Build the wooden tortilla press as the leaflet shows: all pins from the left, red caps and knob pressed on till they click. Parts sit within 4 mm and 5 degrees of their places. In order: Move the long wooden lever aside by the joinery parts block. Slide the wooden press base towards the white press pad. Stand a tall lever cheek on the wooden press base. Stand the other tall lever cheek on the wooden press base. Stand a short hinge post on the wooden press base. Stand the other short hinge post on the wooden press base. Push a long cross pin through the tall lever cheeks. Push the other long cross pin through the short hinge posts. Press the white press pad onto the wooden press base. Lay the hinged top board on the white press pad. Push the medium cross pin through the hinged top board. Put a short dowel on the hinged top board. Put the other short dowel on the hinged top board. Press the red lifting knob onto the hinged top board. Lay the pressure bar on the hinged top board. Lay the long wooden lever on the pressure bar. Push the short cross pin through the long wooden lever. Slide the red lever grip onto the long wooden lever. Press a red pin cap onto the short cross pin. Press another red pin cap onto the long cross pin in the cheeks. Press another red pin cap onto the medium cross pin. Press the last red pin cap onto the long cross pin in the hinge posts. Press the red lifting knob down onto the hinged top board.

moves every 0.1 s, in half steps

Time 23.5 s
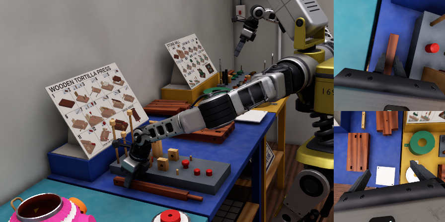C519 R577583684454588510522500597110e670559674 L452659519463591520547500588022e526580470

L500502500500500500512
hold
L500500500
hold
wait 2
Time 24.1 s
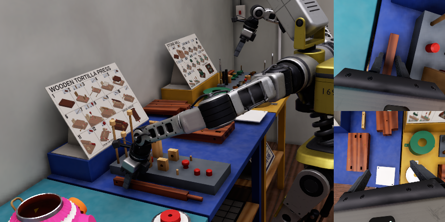C519 R577583684454588510522500597110e670559674 L452659519463591520547500588034e526580470

R491516480499502496470 L505472497
R482534459496504493500 L509444496
R473552437493506489500 L509436496
R465566422492508485500 L503442497
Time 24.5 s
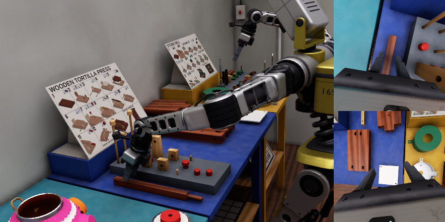C519 R574589676458590509525502597080e666559674 L453650518463591520547500588034e530579467

R461572415494508483500 L500452500
R463570414492508483500e432492500 L498464500
R463568414492508485500 L498480500
R463570414494510485500
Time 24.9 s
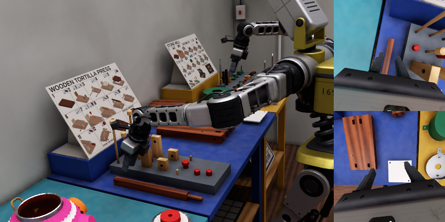C519 R566604657470595507531503595080e651558674 L453642518463591520547500588034e531579466

R463572414494510483500
R464570416494508483500
R464568416494508485500e408512474
R463568414494510485500e406516467
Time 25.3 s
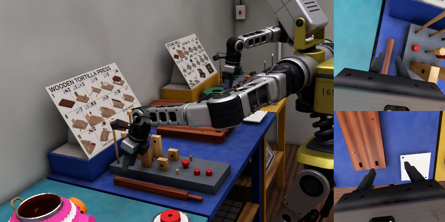C519 R559618641481598505537503593080e631560670 L453642518463591520547500588034e531579466

R463568414494510485500e406522460
R464568416494508485500e409530454
R464572418494508485500e414538448
R468574425495508487500e421542445
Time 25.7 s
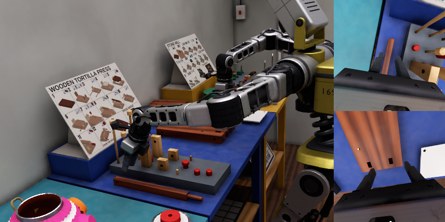C519 R551633623494600502544501590080e611566660 L453642518463591520547500588034e531579466

R477566448498506490500
R488550474
R496526491
R500508498
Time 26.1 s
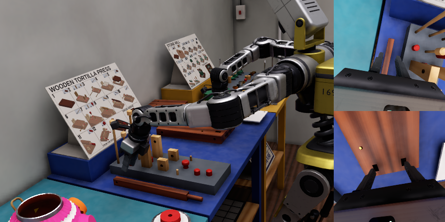C519 R547646613500600500548500588080e603573654 L453642518463591520547500588034e531579466

R500500500500500500500
hold
R500500500
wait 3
R500502500
R502506500
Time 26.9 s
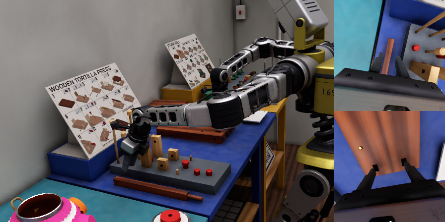C519 R547646613500600500548500588080e603573654 L453642518463591520547500588034e531579466

R502510500
R502512500
R500512500
R500512500
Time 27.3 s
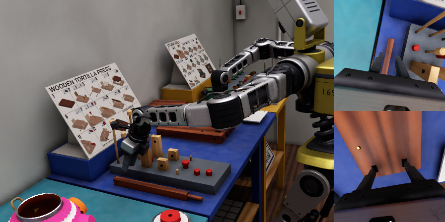C519 R547648613500600500548500588080e603574654 L453642518463591520547500588034e531579466

R500512500
R500512500
R500512500
R500512500
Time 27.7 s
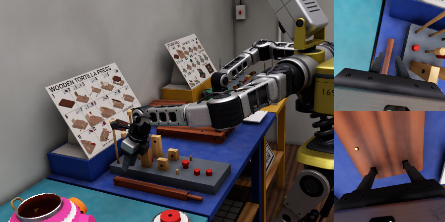C519 R547651613500600500548500588080e602576654 L453642518463591520547500588034e531579466

R500512500
R500510500
R500510500
R500512500
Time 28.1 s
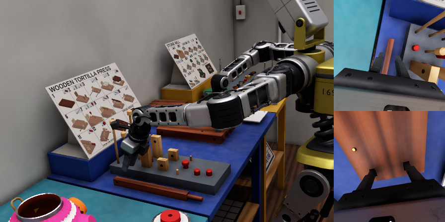C519 R547653613500600500548500588080e602577654 L453642518463591520547500588034e531579466

R500510500
R500506500
hold
hold
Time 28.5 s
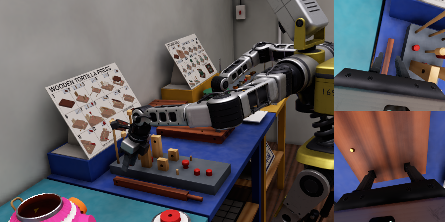C519 R547655613500600500548500588080e602578654 L453642518463591520547500588034e531579466

R500498500500500500460
R500498500500500500460
R500498500500500500490
R500498500500500500490
R500498500500500500490
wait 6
R514496499
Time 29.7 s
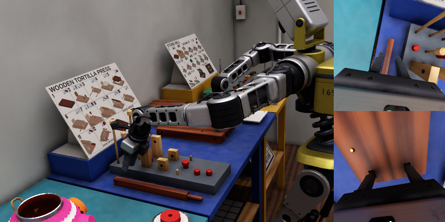C519 R547655613500600500548500588075e602578654 L453642518463591520547500588034e531579466

R530496497
R546498495 L502498500
R554498493
R556498493497504497500e523490521
